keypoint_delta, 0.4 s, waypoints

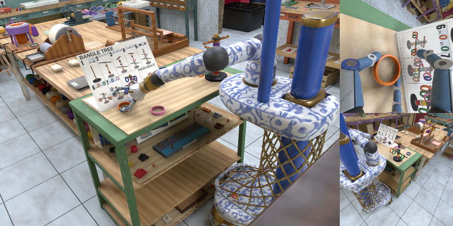R -286 665 1246, -79 57 22, -4 -40 92, 87, tips 0 -47 146, 50 29 147, -41 27 147. Base. Camera 1560, -4 51 86, 100 7 0

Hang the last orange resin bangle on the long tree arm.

R507440505499494511503511486t500508499i500500500m505493499 B500500500
